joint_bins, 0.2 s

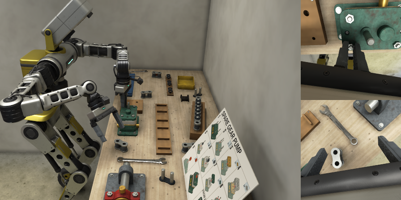R joints 106 90 -101 129 -120 80 69, 415 -410 133, 52 -27 -81, -46 -89 0, 110. L joints 90 -6 -84 74 -92 96 70, 411 -109 104, 0 0 -100, -18 -98 0, 12. Torso joints 346. Base. Camera 642 -1411 826, -6 88 -47, 100 8 2

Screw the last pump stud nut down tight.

128 128 128 128 128 128 128 255 129 128 127 128 129 127 40 0 128 128 128 128
